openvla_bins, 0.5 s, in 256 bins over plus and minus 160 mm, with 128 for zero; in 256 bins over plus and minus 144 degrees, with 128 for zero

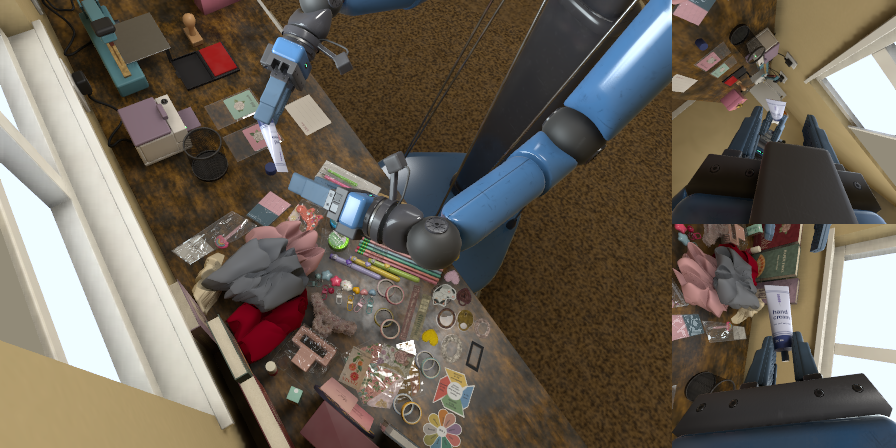R -118 -181 813, -42 91 2, -9 -1 -100, 24. L -43 -62 766, -81 -40 44, -48 0 -88, 56. Camera 1708, 5 -43 -90

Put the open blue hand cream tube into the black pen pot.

73 108 167 153 109 130 54 147 138 118 128 128 128 153
